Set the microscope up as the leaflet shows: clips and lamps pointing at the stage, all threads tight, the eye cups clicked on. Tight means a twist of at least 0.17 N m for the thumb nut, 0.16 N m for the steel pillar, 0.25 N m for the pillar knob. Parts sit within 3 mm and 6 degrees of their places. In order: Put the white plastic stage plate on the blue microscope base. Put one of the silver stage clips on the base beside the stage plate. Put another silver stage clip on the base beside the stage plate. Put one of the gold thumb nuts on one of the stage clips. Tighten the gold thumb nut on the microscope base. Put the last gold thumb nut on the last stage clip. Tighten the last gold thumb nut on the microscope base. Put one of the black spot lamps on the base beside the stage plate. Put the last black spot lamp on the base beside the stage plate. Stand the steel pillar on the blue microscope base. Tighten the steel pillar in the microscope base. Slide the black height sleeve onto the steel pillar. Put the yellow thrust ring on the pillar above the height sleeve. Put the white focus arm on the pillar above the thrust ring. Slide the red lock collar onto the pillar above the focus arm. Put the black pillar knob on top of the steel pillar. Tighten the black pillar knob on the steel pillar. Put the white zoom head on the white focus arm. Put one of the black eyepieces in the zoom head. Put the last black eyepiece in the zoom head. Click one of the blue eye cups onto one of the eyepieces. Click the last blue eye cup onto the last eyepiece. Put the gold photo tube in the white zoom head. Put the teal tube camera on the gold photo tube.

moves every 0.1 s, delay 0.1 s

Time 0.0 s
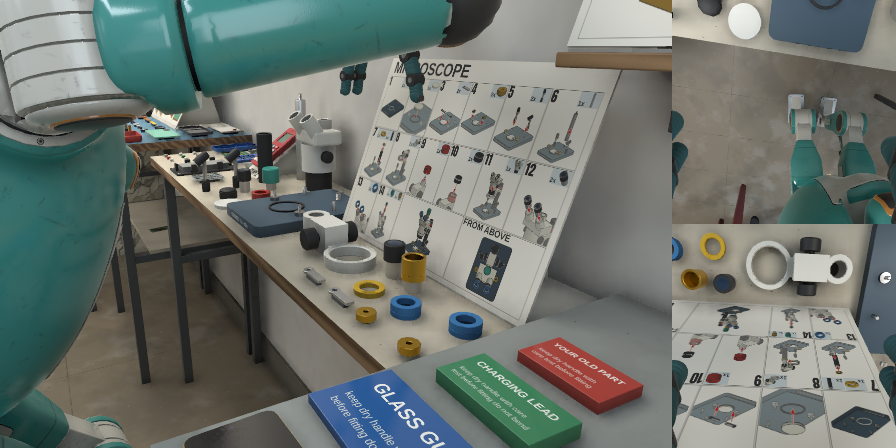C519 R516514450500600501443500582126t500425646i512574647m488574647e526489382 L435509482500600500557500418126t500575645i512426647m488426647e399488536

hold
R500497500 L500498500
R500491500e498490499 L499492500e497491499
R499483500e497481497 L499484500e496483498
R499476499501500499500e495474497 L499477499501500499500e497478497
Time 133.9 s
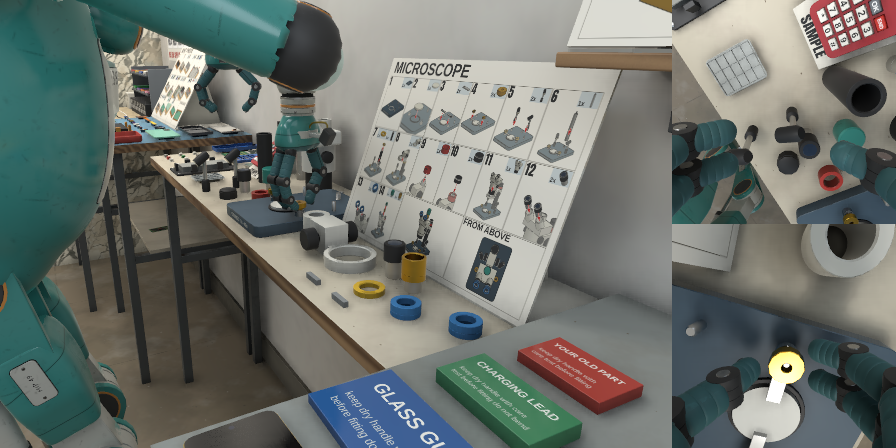C519 R483564480500600499443499418032t500475645i512524646m488524647e491500405 L439533558500600500600500499058t500538636i512463637m488463637e367469575

R499500500501444501500
R498500500500444500500
R498499500500443500500
R499500499500443501500
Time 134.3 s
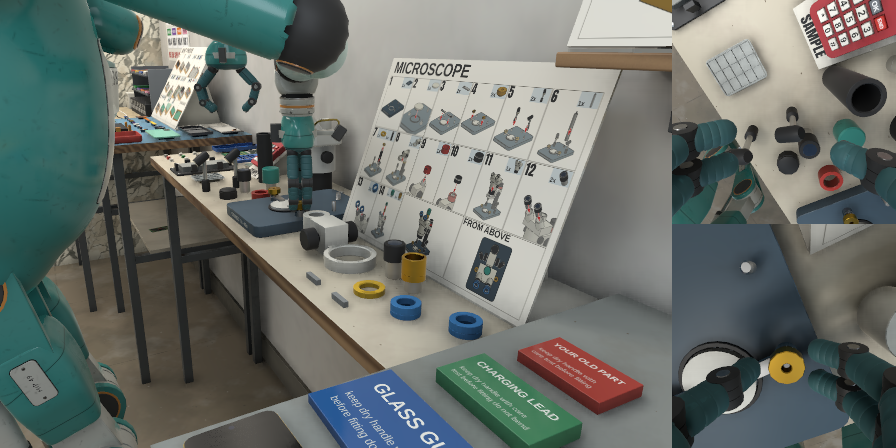C519 R483564480500600500525500403032t500475645i512524646m488524647e492495406 L439533558500600500600500499058t500538636i512463637m488463637e367469575

R499500499500443501500
R500500498500444500500
R500500499501444500500
R499500499500444501500
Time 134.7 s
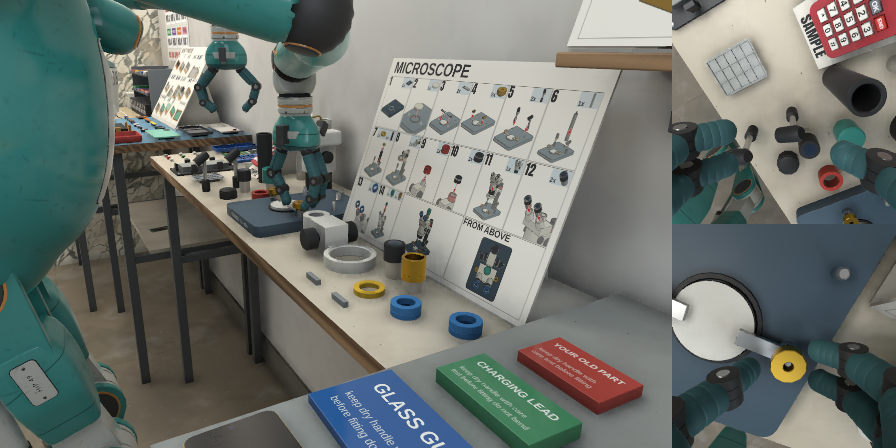C519 R482564480501600500590499456032t500475645i512524646m488524647e494491407 L439533558500600500600500499058t500538636i512463637m488463637e367469575

R500499499500444501500
R501500498500443501500
R501500498500443500500
R501500499500444500500
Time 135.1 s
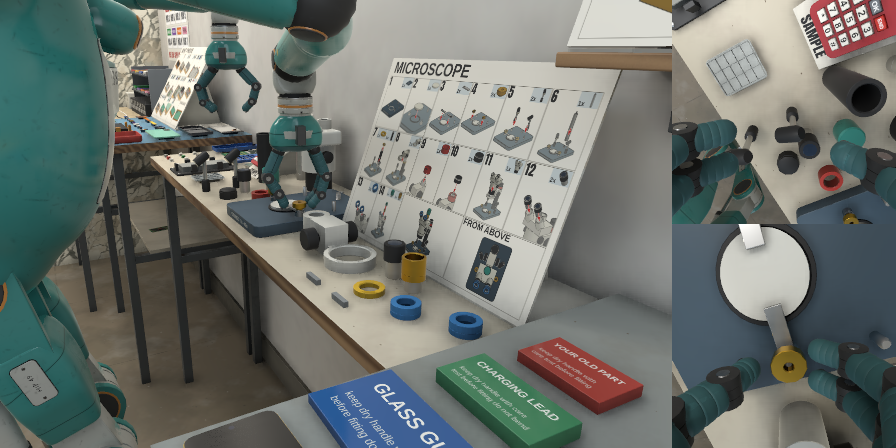C519 R482564479500600500592500540032t500475645i512524646m488524647e495487407 L439533558500600500600500499058t500538636i512463637m488463637e367469575

R500500500500457501500
R500500500500479501500
Rt500504500i500495500m500495500
hold
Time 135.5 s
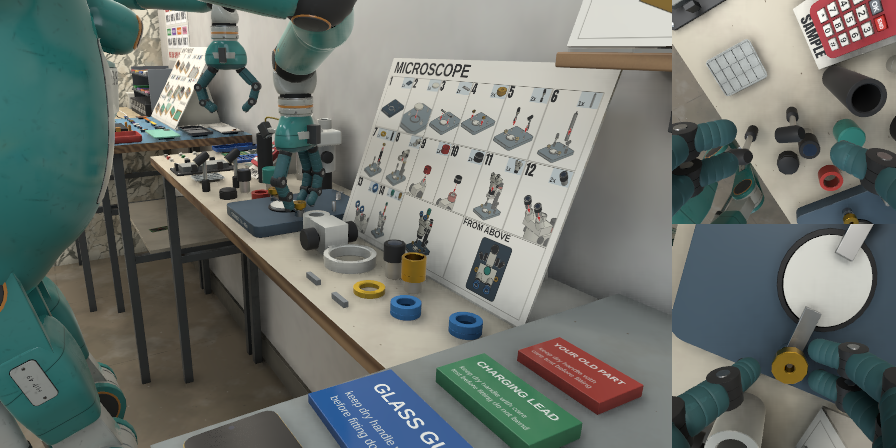C519 R482564479500600500552500585032t500475645i512524646m488524647e495485407 L439533558500600500600500499058t500538636i512463637m488463637e367469575

Rt500504500m500495500
Rt500504500i500495500m500495500
Rt500504500i500495500m500495500
Rt500504500i500499500m500495500
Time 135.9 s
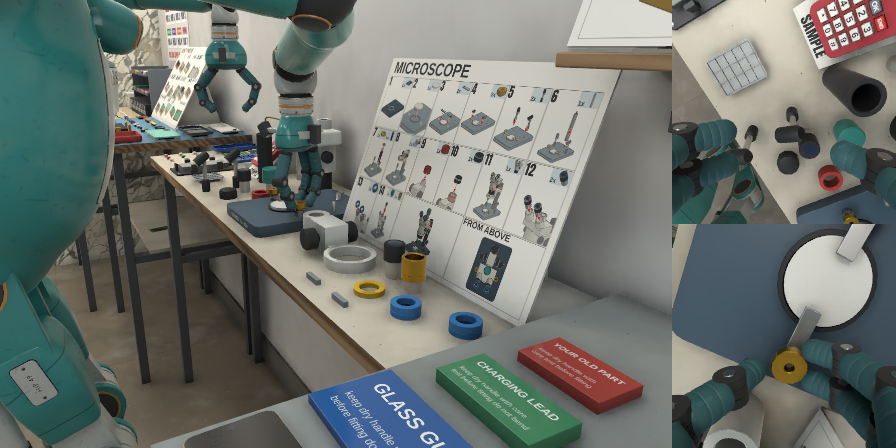C519 R482564479500600500552500585022t500480645i512520647m488519647e495485407 L439533558500600500600500499058t500538636i512463637m488463637e367469575

Rt500504501i500501500m500500499
Rt500502500i500496499m500496499
Rt500509496i500489496m500490496
Rt500513493i500485495m500486495
R500500500500512499500t500514493m500486495
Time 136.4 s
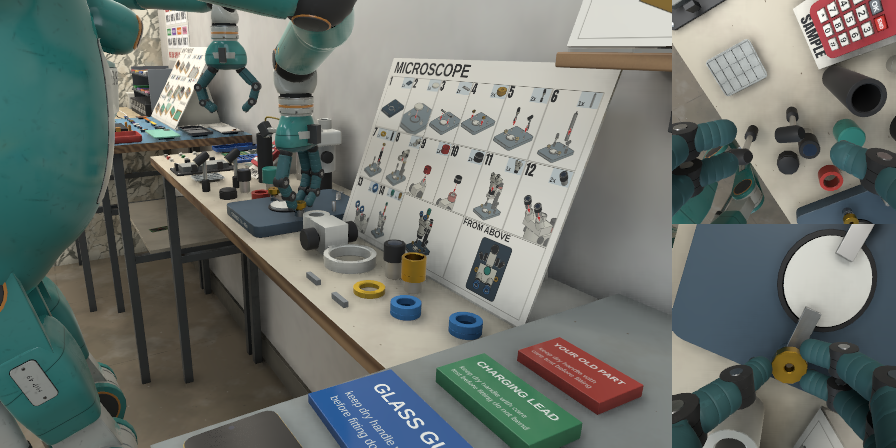C519 R482564479500600500552500585017t500484645i512518647m488517647e495485407 L439533558500600500600500499058t500538636i512463637m488463637e367469575

R499500500500535499500t500515493i500485495m500485495
R499500500500551500500
R499500501500556500500t500517492i500485494m500485494
R499500501499557500500t500518492i500484494m500484494
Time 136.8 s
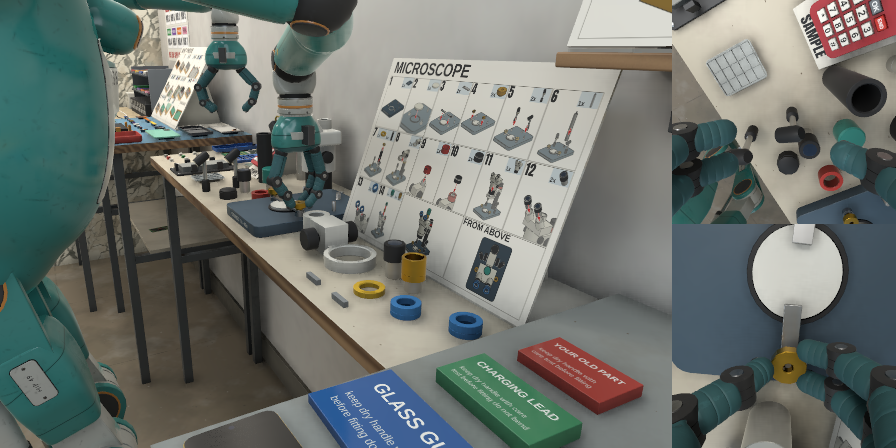C519 R482564479500600500584500554015t500485644i512517646m488516646e495486407 L439533558500600500600500499058t500538636i512463637m488463637e367469575

R499500501500556500500e497512499
R500500501500557499500
R500500501500557499500
R500500501500557500500
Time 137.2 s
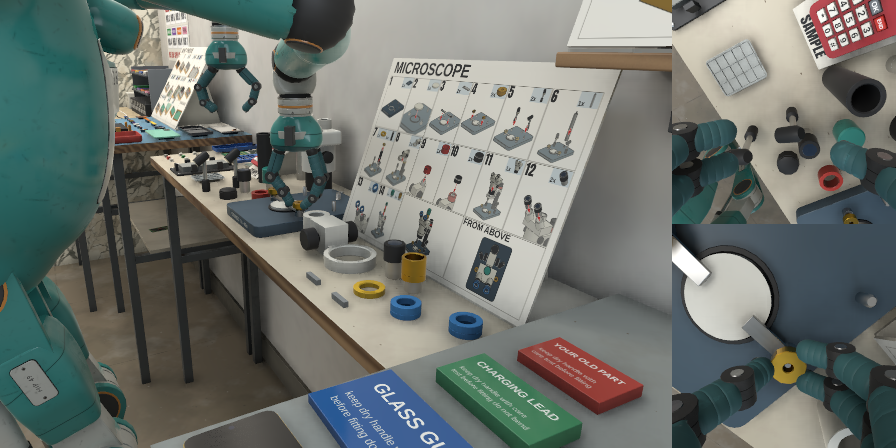C519 R482564480500600500595500470014t500485644i512516646m488515646e494491407 L439533558500600500600500499058t500538636i512463637m488463637e367469575

R500500500500556500500
R501500500500556500500
R501500500500557500500
R501500500500557499500
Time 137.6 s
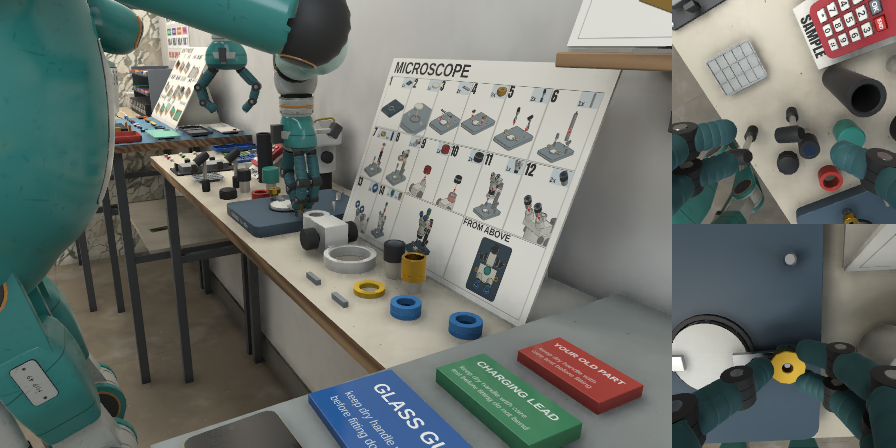C519 R483564480500600500540500408014t500485645i512516646m488515646e492495406 L439533558500600500600500499058t500538636i512463637m488463637e367469575

R501500500499556499500
R501500499500556500500
R501500499500557499500
R501500499500556499500
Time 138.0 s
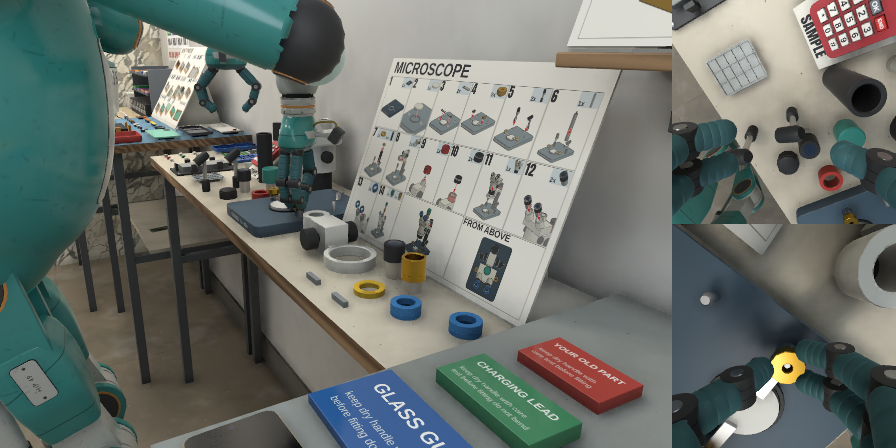C519 R483564480500600500456500410014t500484645i512516646m488515646e491500405 L439533558500600500600500499058t500538636i512463637m488463637e367469575

R501500499500557500500e493516497
R501500498500556500500
R500500498500556499500
R500500498499557499500
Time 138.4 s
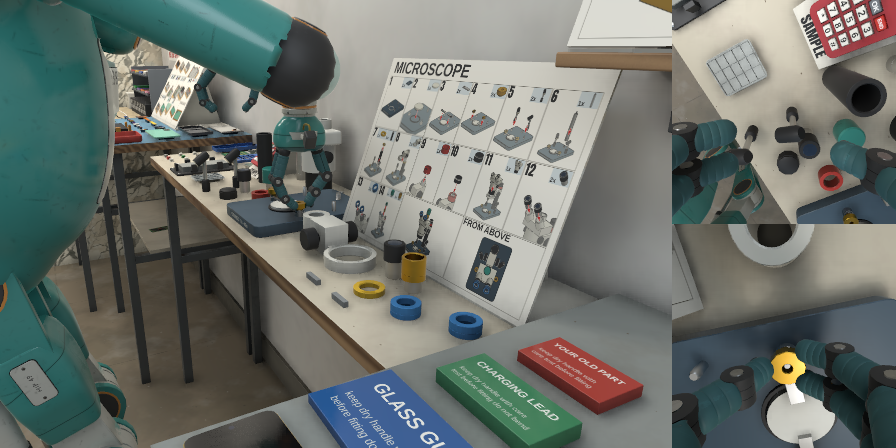C519 R484564480499600500403500475014t500484645i512515646m488515646e488506404 L439533558500600500600500499058t500538636i512463637m488463637e367469575

R500500498499556500500
R499500498500556500500
R499500498500557499500
R499500498499544499500
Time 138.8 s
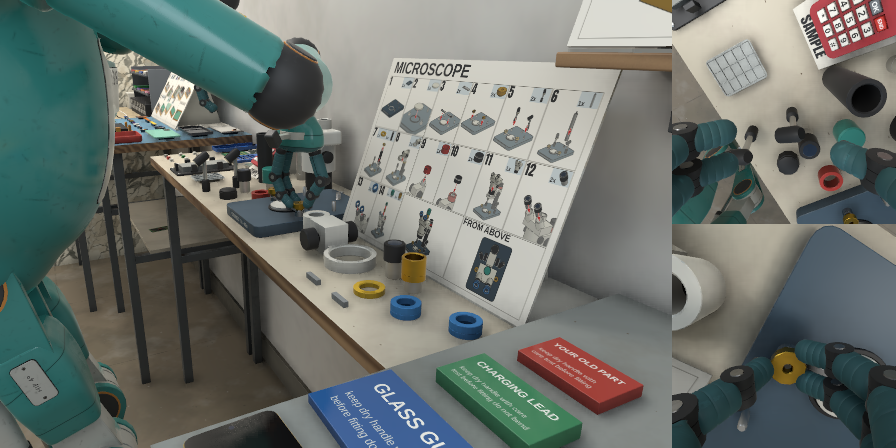C519 R483564479500600500418499557014t500484645i512515646m488515646e485512404 L439533558500600500600500499058t500538636i512463637m488463637e367469575

R499500499499521500500
hold
R500500499500500500500
hold
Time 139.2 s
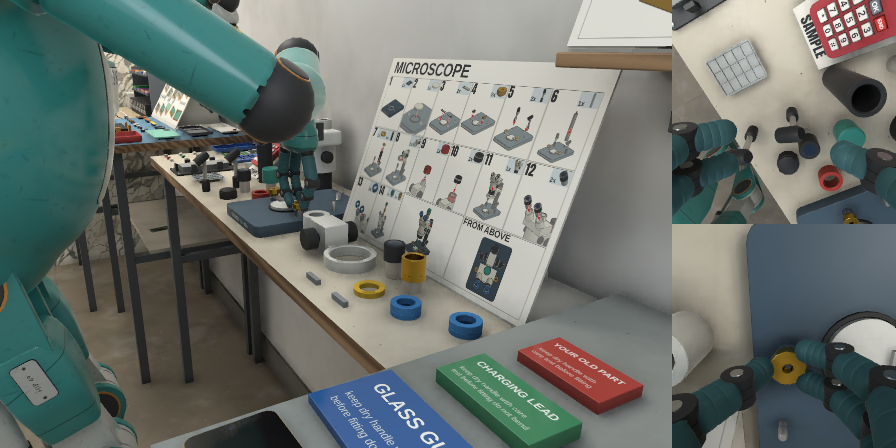C519 R483564479500600500447500585014t500485645i512515646m488515647e483515404 L439533558500600500600500499058t500538636i512463637m488463637e367469575

Rt500510496i500493497m500492497
Rt500499500i500499500m500499500
Rt500498500i500501500m500501500
Rt500497500i500502500m500502500
Rt500497500i500503500m500504500
Rt500494500i500506500m500507500
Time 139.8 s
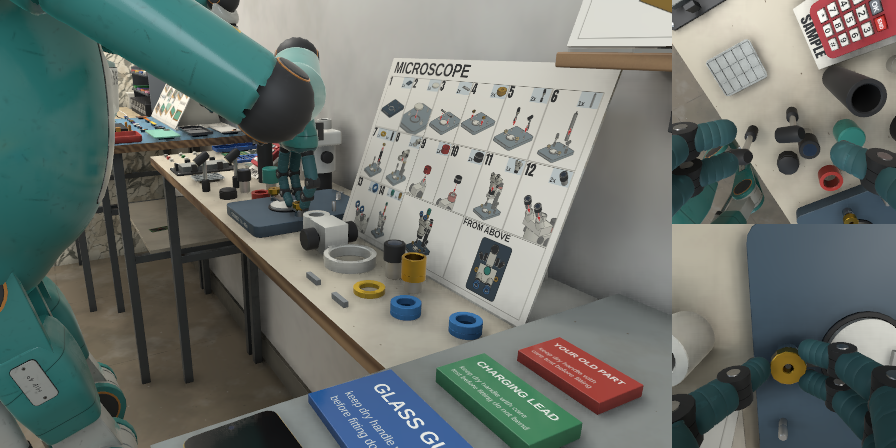C519 R483564479500600500447500585019t500482645i512518647m488517647e483515404 L439533558500600500600500499058t500538636i512463637m488463637e367469575

Ri500507499m500507499
Ri500504500
Rt500498501m500502500
hold
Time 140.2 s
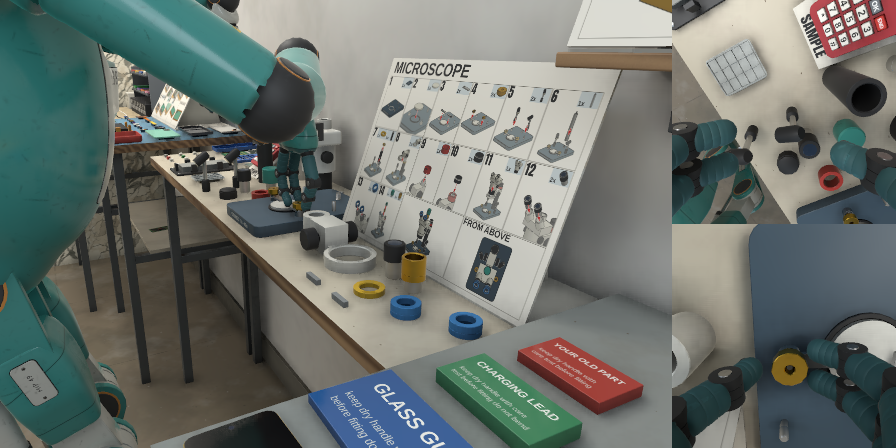C519 R483564479500600500447500585031t500477645i512524646m488524646e483515404 L439533558500600500600500499058t500538636i512463637m488463637e367469575

R500500500500487500500t500499500m500499500
R501501501500464500500m500499500
R501502501500448501500
R501501501500444501500
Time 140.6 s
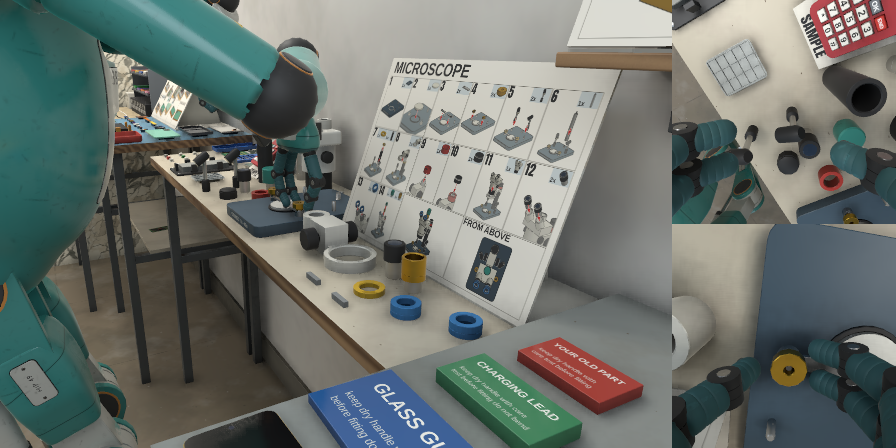C519 R483564479500600500427500568032t500475645i512524647m488524647e484513404 L439533558500600500600500499058t500538636i512463637m488463637e367469575

R500500501501443501500
R500500502501443501500
R500500502500443500500
R500500501500443500500
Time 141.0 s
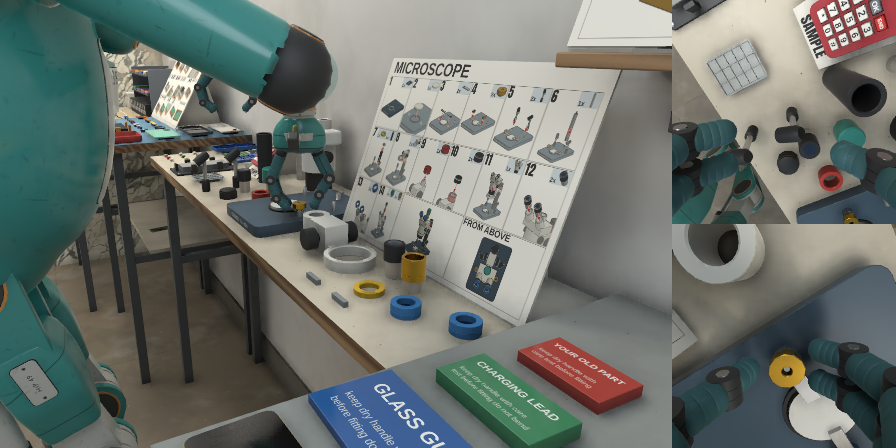C519 R483564479500600500401500489032t500475645i512524647m488524647e488506404 L439533558500600500600500499058t500538636i512463637m488463637e367469575

R499499501500443501500
R499499502500443501500
R499500501500456501500
R500500500500479500500
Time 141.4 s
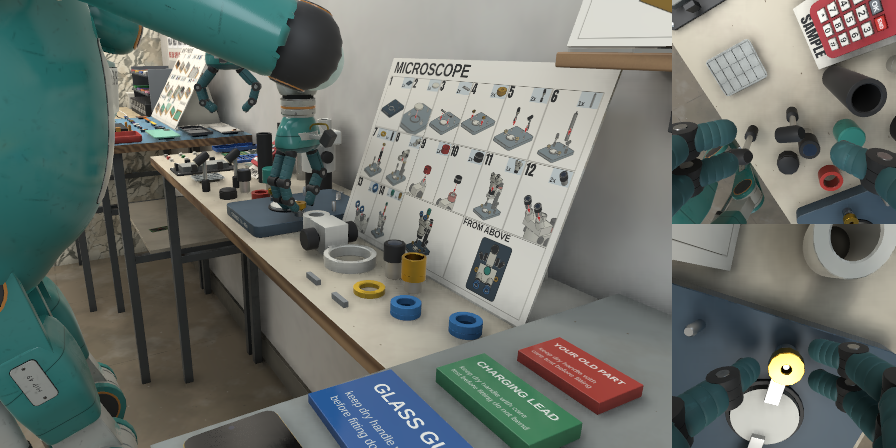C519 R483564480500600500445500417032t500475645i512524647m488524647e491500406 L439533558500600500600500499058t500538636i512463637m488463637e367469575

Rt500504500i500495500m500495500
R500500500
Rt500504500i500495500m500495500
Rt500504500i500495500m500495500
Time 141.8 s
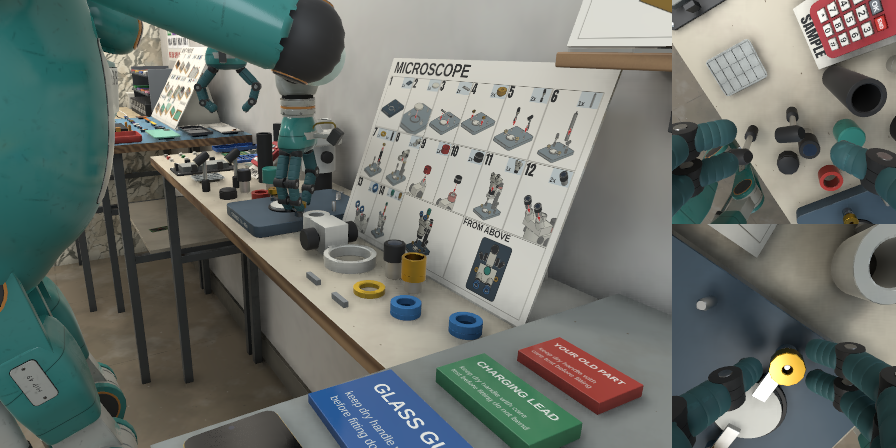C519 R483564480500600499461500408026t500478645i512521647m488521647e491499406 L439533558500600500600500499058t500538636i512463637m488463637e367469575

Rt500504500i500495500m500495500
Rt500504500i500495500m500495500
Rt500501501i500499500m500499500
Rt500510496i500492497m500492497
Rt500521490i500483493m500483493
Rt500529484i500477489m500477489
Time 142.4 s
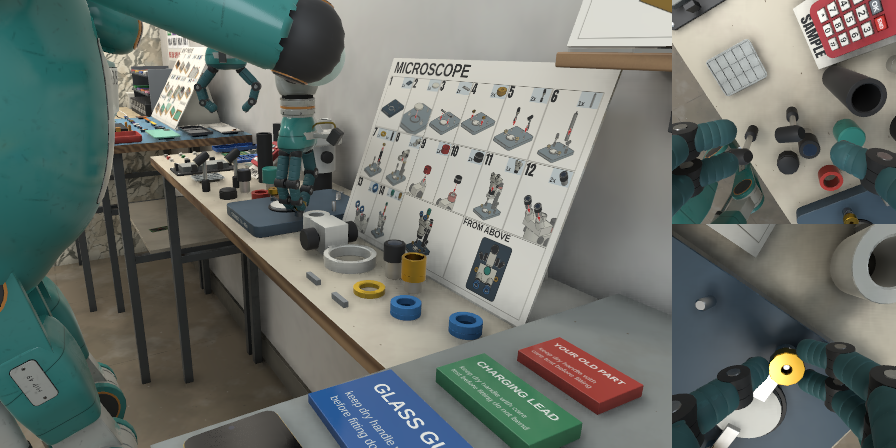C519 R483564480500600500461500408017t500483645i512516647m488516647e491499406 L439533558500600500600500499058t500538636i512463637m488463637e367469575

Rt500527485
Rt500527485i500477489m500477489
Ri500478490
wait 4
R499499500
hold
hold
R499499500500516500500
R500499500500532500500e496510498
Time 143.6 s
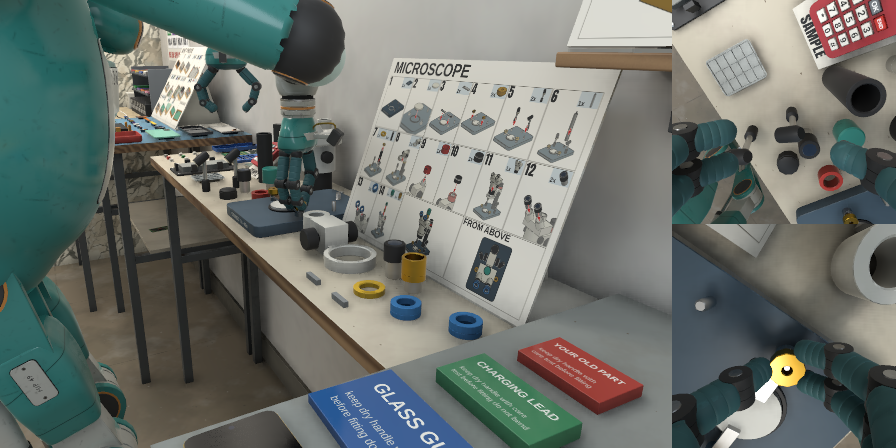C519 R483564480500600499458500409014t500484644i512515646m488515646e491499406 L439533558500600500600500499058t500538636i512463637m488463637e367469575

R500499500500537500500
R500499500500537499500
R500499500500533499500
R500499500500528500500
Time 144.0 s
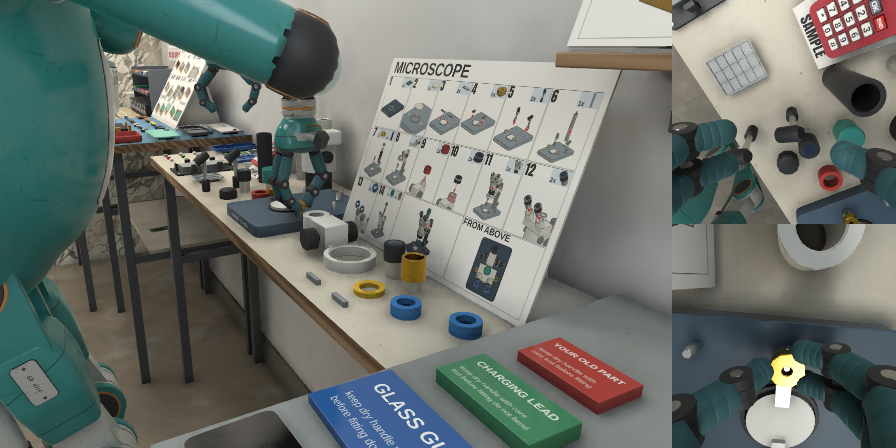C519 R483564480500600499417500444012t500485644i512513646m488515646e489503405 L439533558500600500600500499058t500538636i512463637m488463637e367469575

R500499500501517500500
hold
hold
R500499500500514500500
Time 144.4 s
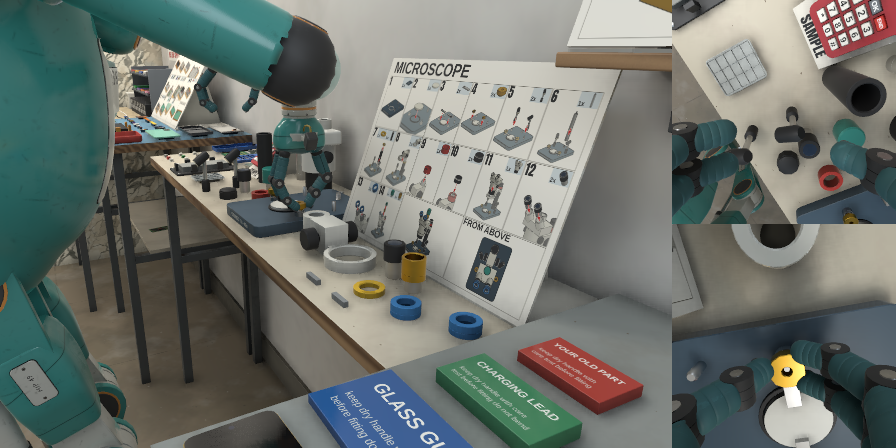C519 R484564479500600500407500462012t500485644i512513646m488515646e489505404 L439533558500600500600500499058t500538636i512463637m488463637e367469575

R500499500499525500500
R500499500499518500500t500526486i500481491m500476489
R500499501500507499500
hold
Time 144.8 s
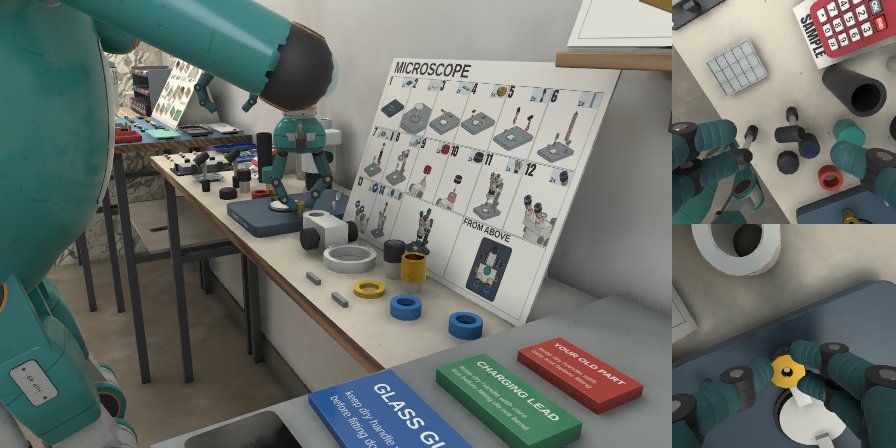C519 R484564479499600499401499485012t500485644i512512645m488515646e488506404 L439533558500600500600500499058t500538636i512463637m488463637e367469575

hold
R500499500500514500500
R500499500500525500500
R500499500500518500500
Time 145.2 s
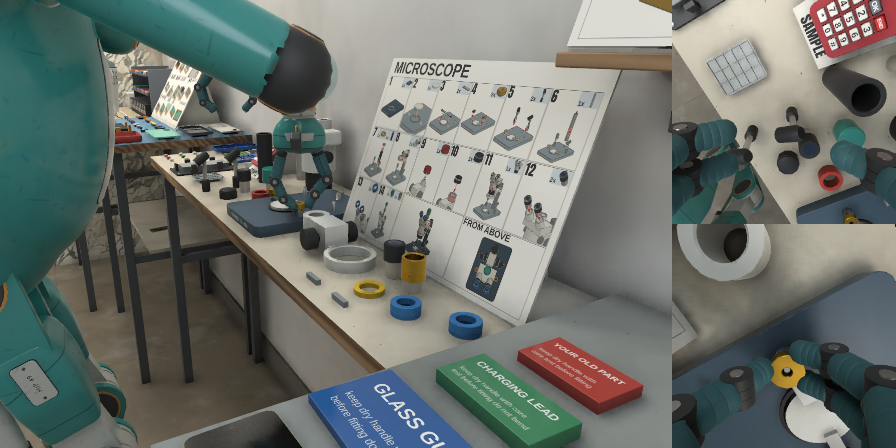C519 R483564479500600500400500499012t500485644i512512645m488515646e488507404 L439533558500600500600500499058t500538636i512463637m488463637e367469575

hold
R500499501500502500500i500483492
hold
R500499501500503499500
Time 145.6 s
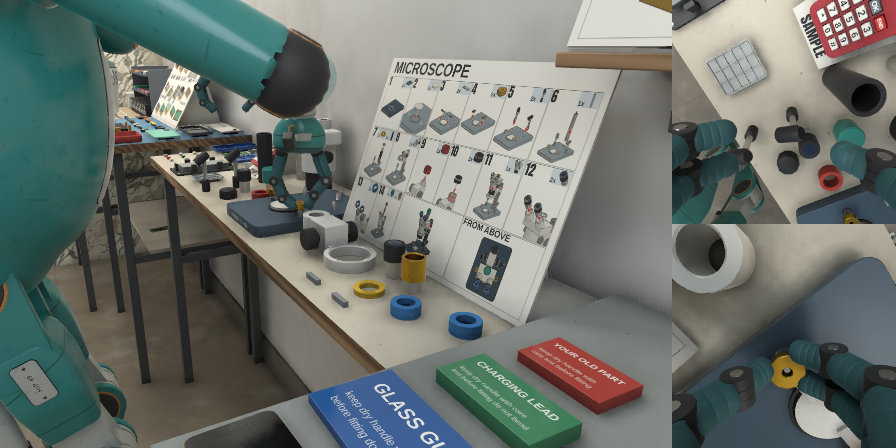C519 R483564479499600500400499510012t500485644i512511645m488515646e487508404 L439533558500600500600500499058t500538636i512463637m488463637e367469575

R500499501500514499500
R500499500500524500500
R500499500500518500500
Ri500485493m500473488
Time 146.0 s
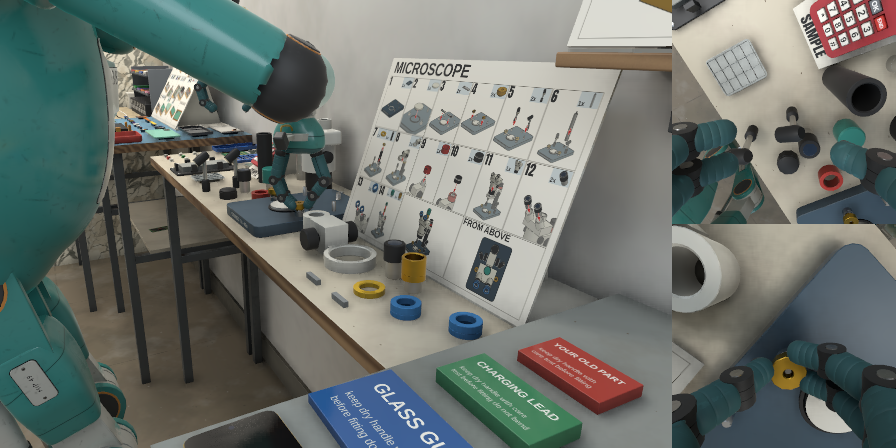C519 R483564479499600500405500531011t500485644i512509645m488517646e486509404 L439533558500600500600500499058t500538636i512463637m488463637e367469575

hold
R501499503500501500500i500488494m500472487
hold
Rt500520491i500491496m500479491
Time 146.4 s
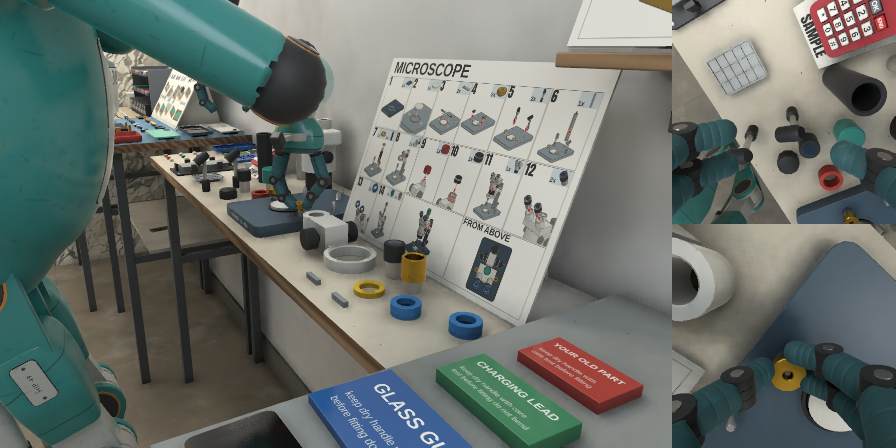C519 R483564478499600499406499534011t500485644i512508645m488517646e486510404 L439533557500600500600500499058t500538636i512463637m488463637e367469575

Rt500507498i500497499m500492498
Rt500499500i500501500m500501500
Rt500498500i500502500m500502500
Rt500497500i500503500m500503500
Rt500496500i500504500m500504500
Rt500491500i500514500m500507500
R500500502t500493501i500516501
Ri500516500m500503500
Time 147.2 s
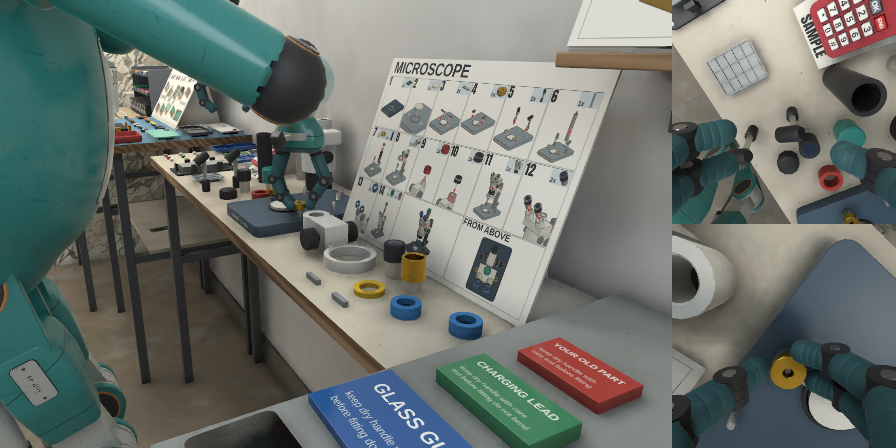C519 R483564479499600499406500534023t500479644i512515646m488522647e486510404 L439533558500600500600500499058t500538636i512463637m488463637e367469575

Ri500507501
Ri500500501m500499500
Ri500497500
Ri500497500
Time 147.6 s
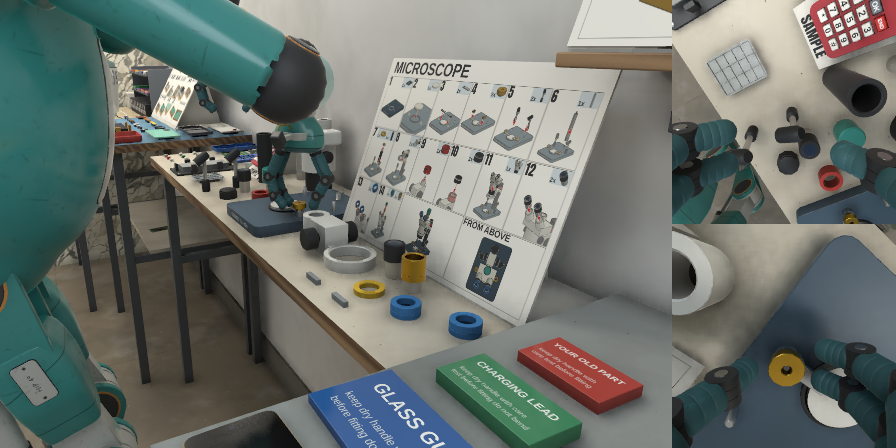C519 R483564479499600500406500534036t500474645i512528647m488526647e486510404 L439533558500600500600500499058t500538636i512463637m488463637e367469575

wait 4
R501500500
hold
hold
hold
Lt500502502i500498502m500498502
Lt500510507i500491506m500491506
Lt500524510i500477510m500477510
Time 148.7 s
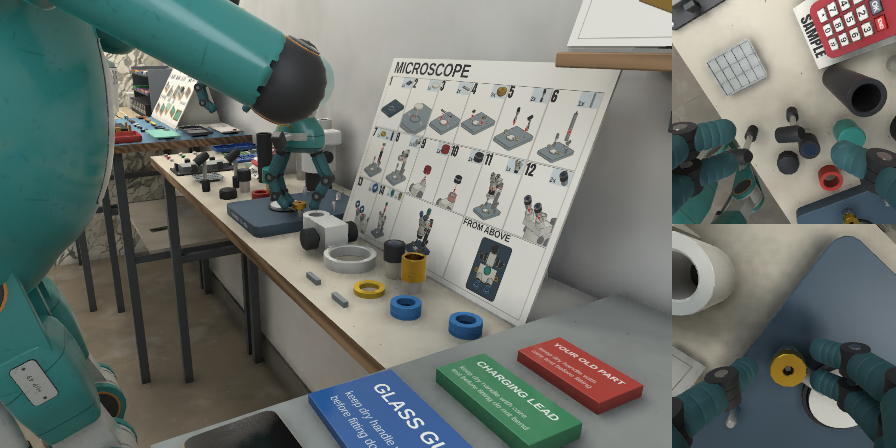C519 R484564479499600500406500534034t500474645i512525647m488525647e486510404 L439533558500600500600500499060t500539637i512462638m488462638e367469575

Lt500531508i500471508m500470508
Lt500527503i500474504m500474504
Lt500515500
Lt500506499i500493499m500493499
